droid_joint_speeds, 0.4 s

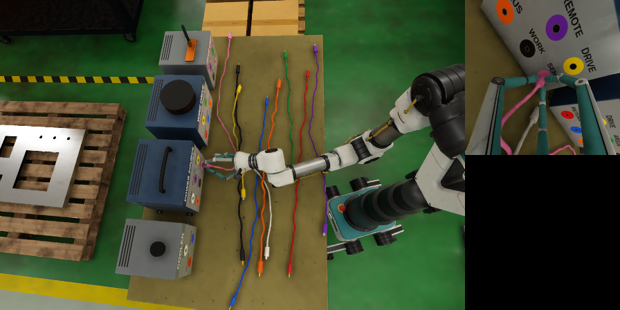R joints 4 1 -2 97 -33 -39 96, 678 -347 50, 87 -32 -38, -12 -88 46, 12, tips 0 -15 198, 10 6 197, -9 6 198. Torso joints 409. Base. Camera 541 16 1089, 2 -34 -94, -96 27 -12

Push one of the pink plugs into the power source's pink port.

[-0.06, 0.02, -0.04, 0.18, 0.05, -0.10, -0.06, 0.91, 0.000, -0.048, 0.012, 0.055, 0.032, 0.020, -0.058, 0.032, 0.022, 0.000, 0.001, -0.001, 0.000]
